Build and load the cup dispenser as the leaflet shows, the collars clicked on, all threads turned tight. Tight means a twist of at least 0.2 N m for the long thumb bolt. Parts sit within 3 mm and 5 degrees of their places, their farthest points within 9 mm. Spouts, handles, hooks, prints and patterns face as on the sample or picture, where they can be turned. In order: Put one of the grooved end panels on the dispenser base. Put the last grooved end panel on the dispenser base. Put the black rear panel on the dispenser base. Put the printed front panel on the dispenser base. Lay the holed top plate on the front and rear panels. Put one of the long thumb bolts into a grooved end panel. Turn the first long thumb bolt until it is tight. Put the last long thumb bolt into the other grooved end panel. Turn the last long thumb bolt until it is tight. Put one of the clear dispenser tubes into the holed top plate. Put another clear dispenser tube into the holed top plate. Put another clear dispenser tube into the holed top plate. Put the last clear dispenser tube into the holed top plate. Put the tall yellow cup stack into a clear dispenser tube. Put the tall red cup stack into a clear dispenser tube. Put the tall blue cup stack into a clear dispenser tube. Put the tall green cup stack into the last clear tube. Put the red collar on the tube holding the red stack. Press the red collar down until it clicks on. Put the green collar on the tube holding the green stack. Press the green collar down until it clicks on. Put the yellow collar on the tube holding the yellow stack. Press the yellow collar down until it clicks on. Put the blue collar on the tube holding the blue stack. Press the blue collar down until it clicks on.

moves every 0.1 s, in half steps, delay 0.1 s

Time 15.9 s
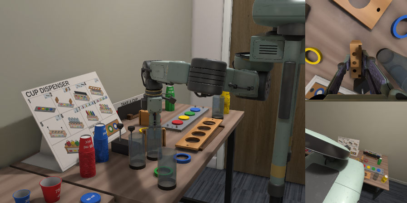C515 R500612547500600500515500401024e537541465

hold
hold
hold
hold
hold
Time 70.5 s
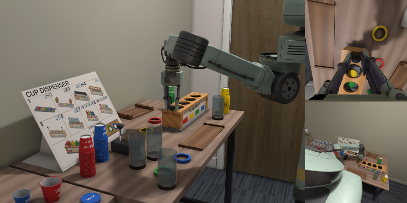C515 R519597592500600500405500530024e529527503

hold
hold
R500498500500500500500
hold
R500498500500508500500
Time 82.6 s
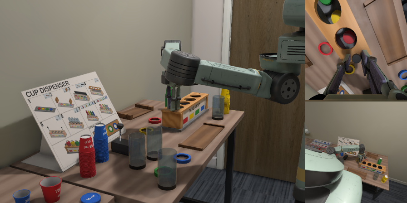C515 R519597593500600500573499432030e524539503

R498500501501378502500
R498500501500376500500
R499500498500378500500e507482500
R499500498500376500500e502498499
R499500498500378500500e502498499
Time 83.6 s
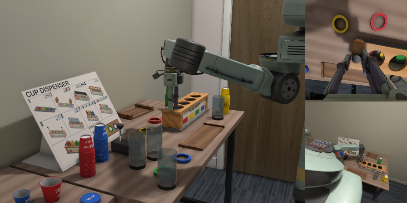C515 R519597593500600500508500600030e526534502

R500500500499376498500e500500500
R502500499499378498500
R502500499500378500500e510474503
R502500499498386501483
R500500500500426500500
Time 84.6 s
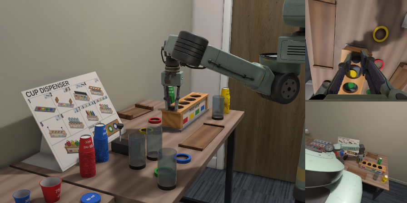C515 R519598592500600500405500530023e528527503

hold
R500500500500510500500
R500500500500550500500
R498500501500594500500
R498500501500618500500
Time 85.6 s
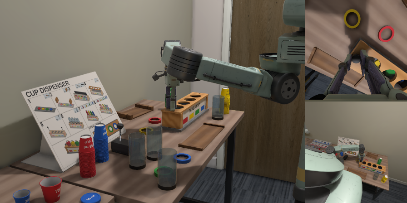C515 R519598592500600500510500600023e524540503

R498500501500622500500
R498500501500622500500
R500500500502622499500e492536503
R501500502502622499500
R501500502502624499500
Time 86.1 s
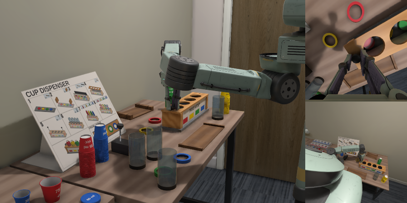C515 R519598593500600500594500534023e522549503

R501500502502622499500
R500500500500624500500e502492499
R500500500500624500500
R500500500500622500500
R500500500500620500500e500500500
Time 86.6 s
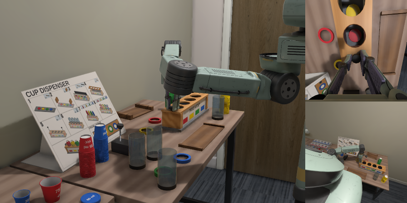C515 R519598593500600500571500430023e522551504

R500500500500622500500e503484498
R500500500500622500500
R500500500500622500500
R500500500500624500500e502492499
R500500500500622500500
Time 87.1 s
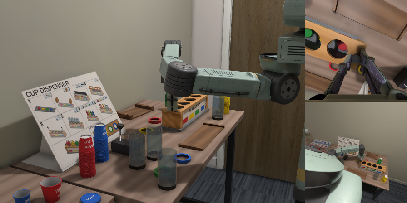C515 R520598593500600500468500405023e522550503

R499500498500624500500
R499500498500622500500
R500500500500614500500
R500500500500572500500
R500500500500530500500
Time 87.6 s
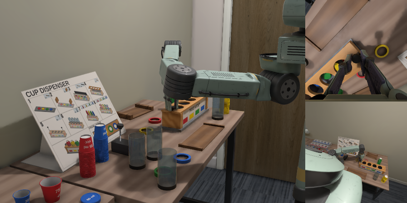C515 R519598592500600500402500481023e521554504

hold
hold
R500500500500500500510
R500500500500500500508
hold
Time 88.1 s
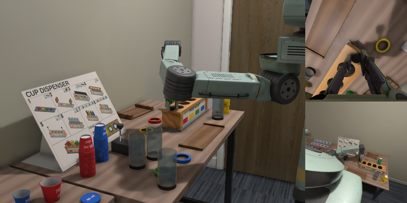C515 R519598592500600500401500487028e521554504

hold
R500500500500490500500
R500500500500450500500
R500500500500406500500
R501500502500384500500
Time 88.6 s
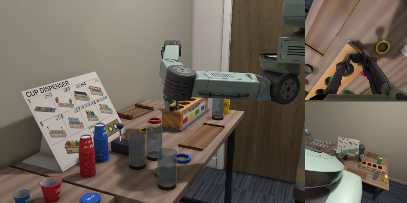C515 R519598592500600500407500463031e521552503

R501500502500378500500
R500500500500376500500
R500500500500374500500
R498500501500376500500
R498500501500380500500
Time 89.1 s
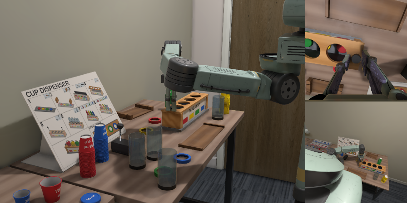C515 R520598593500600500493500400031e523545503

R498498501500380500500
R500498500500378500500
R500500500500378500500
R498500501500378500500
R497500500500376500500
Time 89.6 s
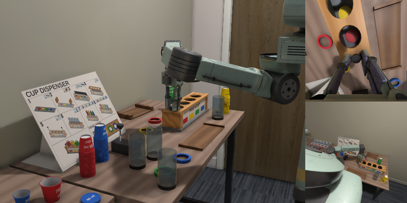C515 R519598593500600500586499450031e525536503

R500500500500378500500e506482498
R500500500500380500500e503492498
R500500500500378500500e503492500
R499500498498378501500e499502498
R499500498498376501500
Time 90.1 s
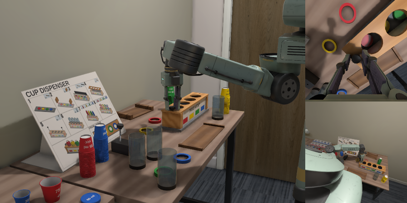C515 R519598593500600500583500557031e526533503

R500500500500378500500e499506498
R499498498500380500500
R500500497500378500500e498510497
R502500499500376500500e499504498
R503502500500378500500e499504498
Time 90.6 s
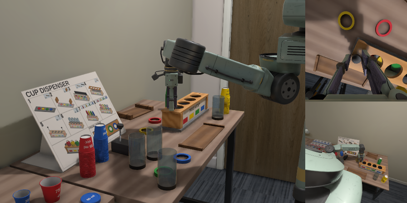C515 R519598592500600500485500599031e526534502

R500500500498376501500e499502498
R502500499500378500500
R502500499500388500482
R500500500500426500500
hold
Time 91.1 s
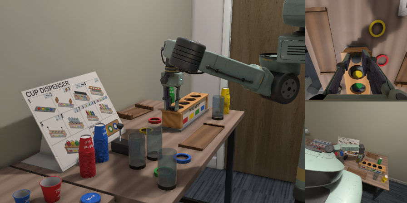C515 R519598592500600500407500536030e528529503

R500500500
R500500500500500500500
hold
hold
hold
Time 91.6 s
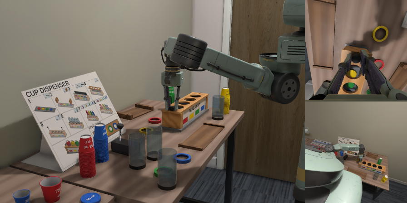C515 R519598592500600500405500530023e528529503

R500500500500508500500
R500500500500548500500
R500500500500592500500e488536497
R498500501500610500500
R498500501500616500500
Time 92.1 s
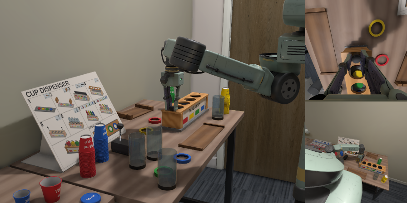C515 R519598592500600500427500568023e526535502

R498500501500618500500
R498500501500618500500
R498500501500616500500
R498500501500616500500e490538503
R498500501500618500500
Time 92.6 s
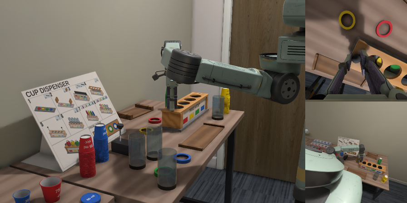C515 R519598593500600500525500597023e523544502

R498500501500616500500
R498500501500616500500
R498500501500618500500
R501500502500616500500
R501500502500616500500e498506501
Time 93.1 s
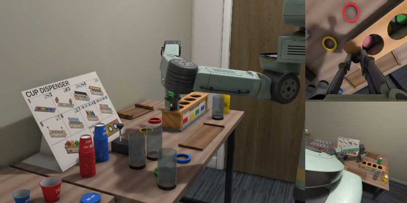C515 R519598593500600500597500524023e522550503

R501500502500618500500e501492502
R500500500500620500500
R501500502502618499500
R501500502500618500500e500498500
R501500502500620500500e502488499
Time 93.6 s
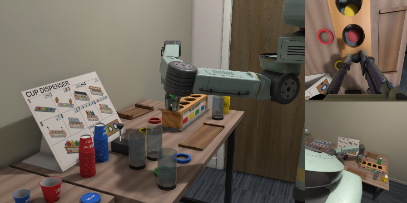C515 R519598593500600500569500427024e522550503

R503500500500620500500
R500500500500620500500
R503500500500618500500e500500500
R503500500500620500500e503484498
R502500499499622498500
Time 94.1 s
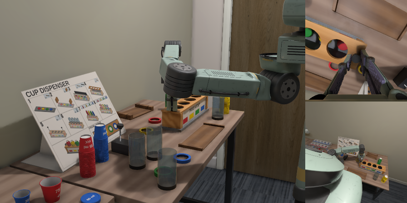C515 R519598593499600500469500405024e522550503

R502500499499620498500
R502500499500610500500
R502500499500572500500
hold
hold
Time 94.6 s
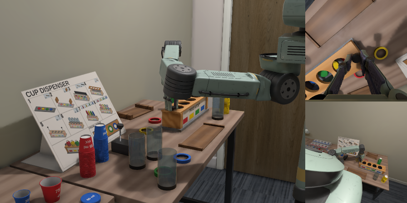C515 R519598593500600500408500460023e521553504

hold
R502500499500532500500
R502500499500556500500
R500500500499544498500
hold
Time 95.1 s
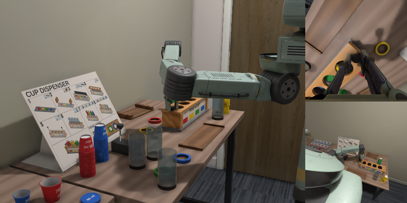C515 R519598593500600500401500483023e521554504

R499500498500504500500
hold
R499500498500500500510
R499500498500500500509
hold
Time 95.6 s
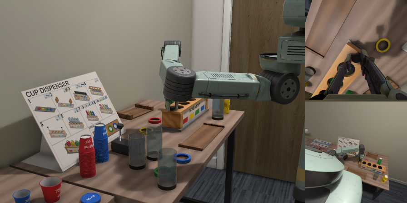C515 R519598592500600500401500486025e521554504

hold
hold
hold
R503486500
R499468498500500500508
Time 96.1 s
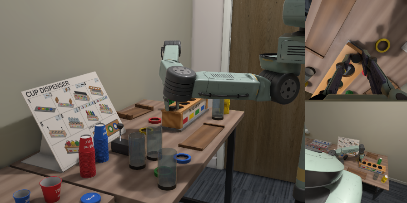C515 R519597592500600500401500487032e521554504

R489444488500490500500
R477430475500478500500e519428479
R452446448500452500500e530428453
R430472425500430500500e533462436
R418492412500418500500
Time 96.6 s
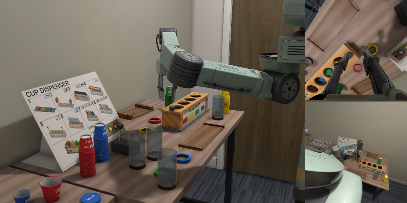C515 R510584582500600500410500456040e526542495

R415496408500416500500
R418496409498416501500
R417496410498416501500
R417496410498416501500
R418496412500418500500
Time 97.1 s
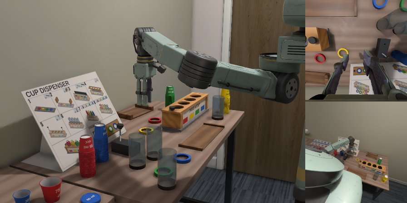C515 R488583558500600500467500406040e534539482

R420494415498420501500
R428498422498426501500
R440504435500442503500
R454514452500460503500
R473520473498478501500
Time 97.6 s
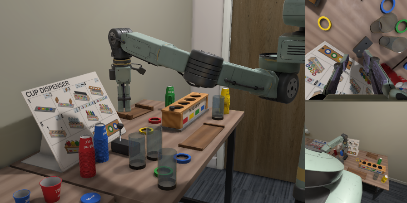C515 R470583539500600500527500404040e536539479

R490520490
R499514498
R500504500
hold
hold
R500514500
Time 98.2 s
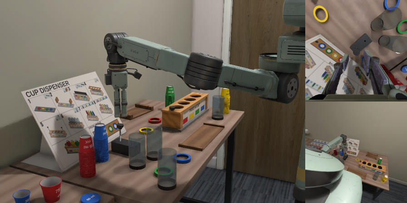C515 R469586537500600500530500405040e536540479

R502530499
R502544499502498499500
R502548499
R502542499
R500528500501500502473
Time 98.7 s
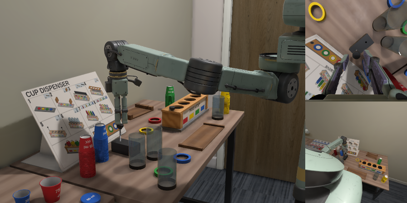C515 R469596537501600500531500405040e536545477

R500514500
hold
hold
hold
hold
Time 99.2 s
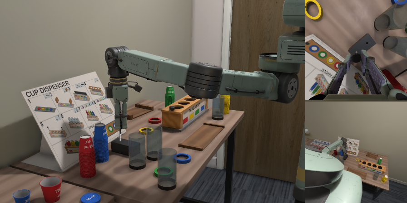C515 R469598537500600501531501405024e536546477

hold
hold
hold
hold
R500486500
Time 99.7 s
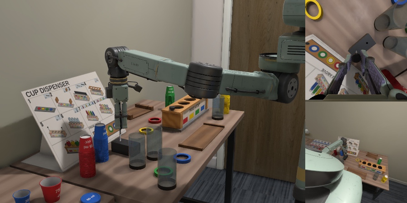C515 R469598537500600501531501405023e536546477

R500470500
R500456500
R500446500
R500428500
R504414505499498498500
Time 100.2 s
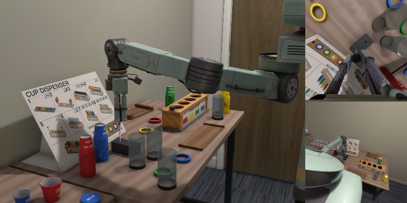C515 R469588537500600501531501405023e536540478

R517410527500486500500
R536424553500468500500
R554456580499444498500
R568484599499426498500
R571500604499416498500e499458536
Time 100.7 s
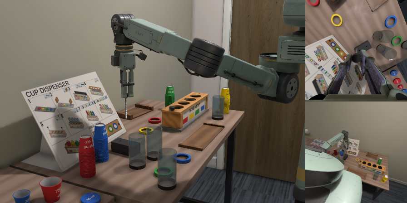C515 R478570550500600500558500419023e536528485

R573502606502412499500e493472538
R574502607502410499500e482488546
R572502608502408499500e472502553
R572500608500406500500e471502561
R573500606500408500500e473500567
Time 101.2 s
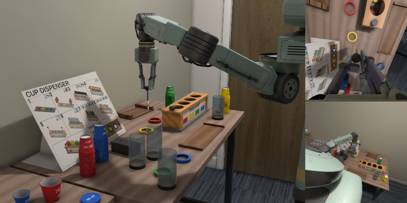C515 R497570578500600500599500487023e532524499

R574500607500410500500e473504575
R572500608502408499500e476502585
R571500607502410499500e480504587
R573500606500408500500e483506595
R574500607500408500500e491500599
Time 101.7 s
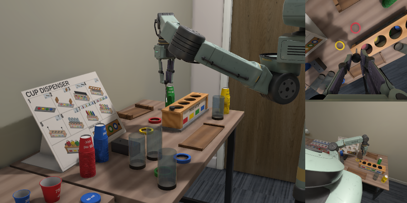C515 R516570607501600500577500563023e526525521

R574500607500408500500e499498603
R573500606500410500500e505498605
R573500606500408500500e510504609
R571500607500408500500e519504607
R572500608500408500500e532494608
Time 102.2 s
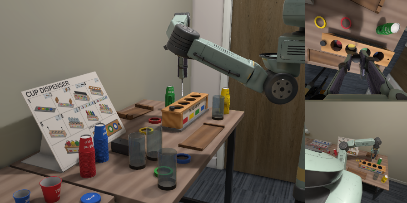C515 R536570635501600499505501600023e528525550

R574498607500408500500e538502609
R570498602501414502500e543508605
R563502593501428502500e547504592
R554502580500444500500e548500579
R536510553500466500500
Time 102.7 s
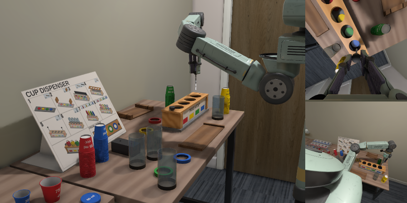C515 R554570662502600499435502576023e540525577

R519520529501482502500
R504522512
R501516504502496499500
R499508498
R499504498500500500500
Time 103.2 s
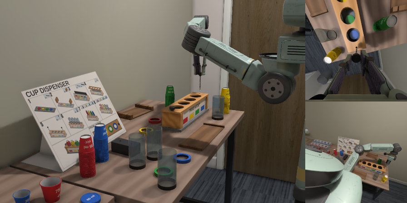C515 R558574668502600499426502567023e541527580

hold
R500500500
hold
R497508500498500501500
R498516501497500502500
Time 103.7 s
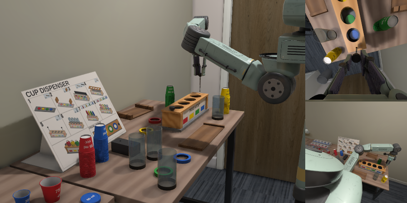C515 R558575668501600499426502567023e541527581

R498522501497500502500
R500522500497500502500
R500530500
R500540500
R500550500
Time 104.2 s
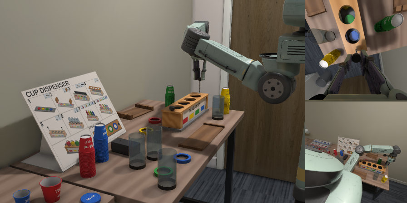C515 R558583668500600497426502567023e541530582

R499554498
R500552500
R500546500
R500536500
R500522500
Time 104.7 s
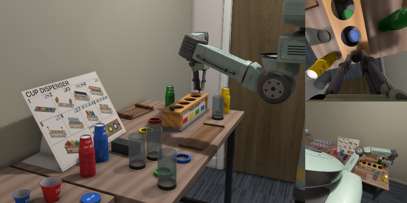C515 R558596668500600497426502567023e539535582

hold
R500504500
hold
hold
R500504500500548497500
R500504500502596496500
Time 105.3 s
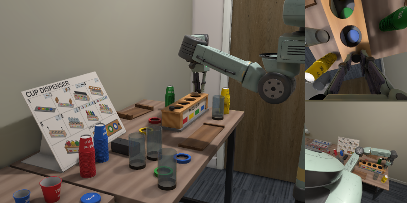C515 R558596668500600497435502576023e538536582

R500504500502618496500
R500504500502620496500
R500504500502620496500
R499504498502622499500
R499504498502622499500
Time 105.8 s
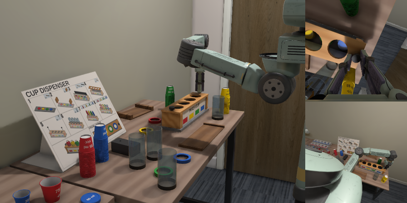C515 R558597668499600499537501593023e536540581

R499504498502620499500
R499504498502620499500
R499504498500622497500
R499504498499622498500
R499504498499620498500
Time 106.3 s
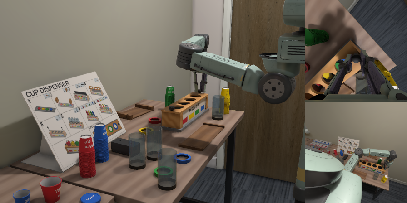C515 R558597668499600500599501511023e535544581

R499504498499622498500
R499504498500622500500
R499504498500620500500e497520502
R497504500497622500500
R497504500497622500500
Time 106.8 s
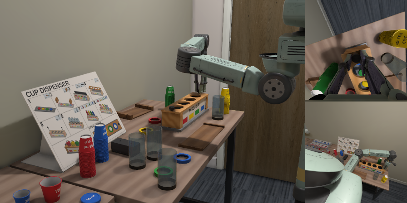C515 R558597668500600500555500417023e535547581

R497504500500622500500
R497504500500620500500
R497504500498620501500
R497504500498620501500
R498504501500622500500
